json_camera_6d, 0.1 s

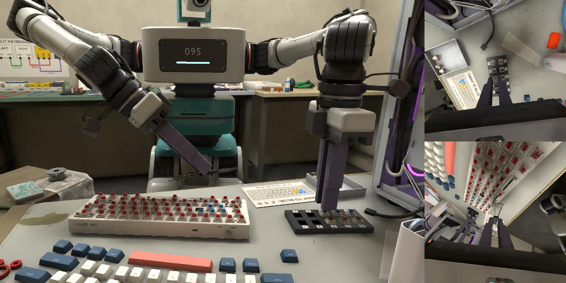R -20 48 544, 70 68 22, -33 4 94, 14. L 200 102 488, -1 96 27, 4 28 -96, 14. Base. Camera 270, 1 -96 -27
{"right": {"position": [-0.020, 0.048, 0.544], "rotation": [-0.632, 0.732, -0.255, -0.334, 0.040, 0.942], "gripper": 0.014}, "left": {"position": [0.200, 0.102, 0.488], "rotation": [0.999, -0.001, 0.045, 0.043, 0.275, -0.960], "gripper": 0.014}, "base": [0.000, 0.000, 0.000]}

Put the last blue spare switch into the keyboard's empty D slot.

{"right": {"position": [-0.041, 0.055, 0.554], "rotation": [-0.750, 0.661, 0.027, -0.131, -0.188, 0.973], "gripper": 0.000}, "left": {"position": [0.200, 0.102, 0.488], "rotation": [0.999, -0.001, 0.045, 0.044, 0.274, -0.961], "gripper": 0.014}, "base": [0.000, 0.000, 0.000]}
